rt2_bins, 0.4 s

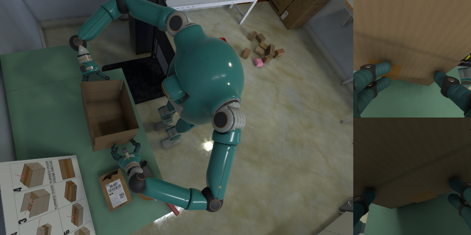R 467 -167 109, -7 84 -54, 97 -8 -25, 101, tips 0 -60 145, 12 58 147, -12 58 146. L 436 141 104, 3 -79 -62, -100 -4 0, 59, tips 0 39 146, 12 -37 146, -12 -38 147. Base. Camera 416 304 931, -31 -23 -92, -90 39 21

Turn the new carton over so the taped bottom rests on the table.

0 128 128 111 128 176 127 80 128 128 128 128 127 128 128 128 128 128 128 110 128 128 128 134 128 128 128 128 128 128 128 128 128 128 128 128
